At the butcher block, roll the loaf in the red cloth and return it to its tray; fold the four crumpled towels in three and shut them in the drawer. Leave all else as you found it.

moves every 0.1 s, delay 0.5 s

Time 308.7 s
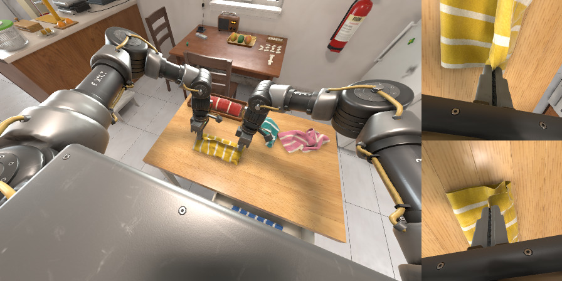C558 R536650333487598484465480409002e584556304 L486653350492598480464479409003e441552356

R503513508498500502500 L502511507497500501500
R503513507 L502510506498500501500
R503513505499500500500 L502510505498500501500
R502511504 L502509504
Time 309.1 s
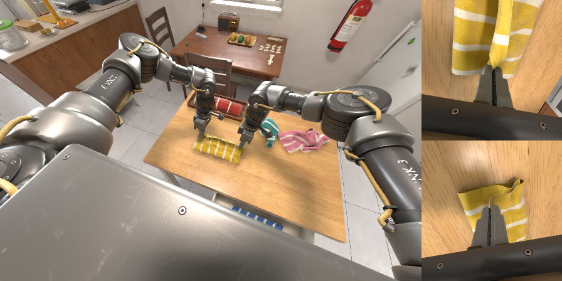C558 R538655339483597481465476409002e580560305 L489657355490596475464473411003e448555355

R502508503499500500500 L501507502499500501500
R501506502 L500505502499500501500
L500503500
L500501500499500500500
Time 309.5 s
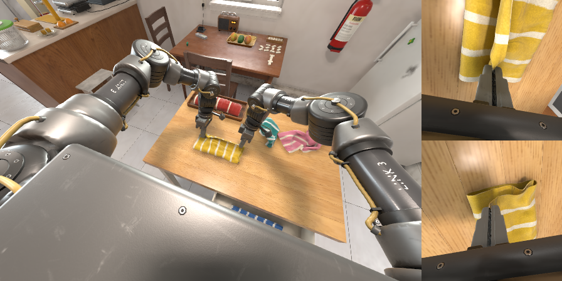C558 R540661342480595478466472410002e572566305 L490661359488595470465468412003e455559354

hold
hold
hold
R500500500500500500510 L500500500500500500510
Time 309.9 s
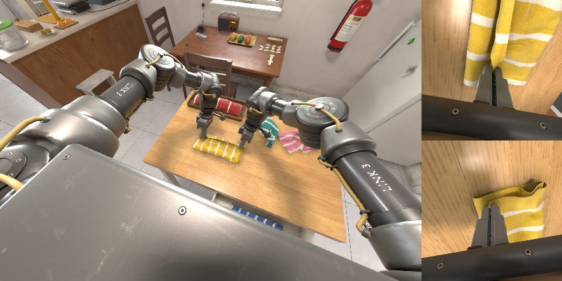C558 R540664344479595477466471411002e568568305 L490664360487594469465467412003e458561353

R500500500500500500507 L500500500500500500508
hold
hold
R500499500499500500509 L500500499500500500510
hold
